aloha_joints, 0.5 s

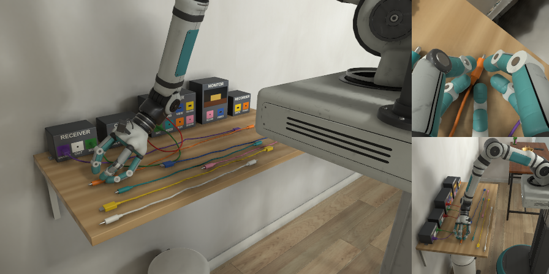R joints -17 59 100 -92 -46 136, 547 341 946, 1 75 -66, 95 -21 -23, 26, tips 0 -21 146, 19 -7 146, 13 17 146, -12 17 147, -20 -6 146. Torso joints 862. Base. Camera -161 588 1336, 71 -59 -38, -63 -77 1
[-0.300, 1.035, 1.738, -1.598, -0.802, 2.382, 0.16, 0.000, -0.021, 0.146, 0.019, -0.007, 0.146, 0.013, 0.017, 0.146, -0.012, 0.017, 0.147, -0.020, -0.006, 0.146, 0.862, 0.000, 0.000, 0.000]

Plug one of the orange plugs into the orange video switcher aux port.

[-0.303, 1.057, 1.722, -1.588, -0.801, 2.373, 0.07, 0.000, -0.012, 0.147, 0.012, -0.004, 0.147, 0.009, 0.011, 0.146, -0.007, 0.009, 0.147, -0.012, -0.004, 0.147, 0.862, 0.000, 0.000, 0.000]
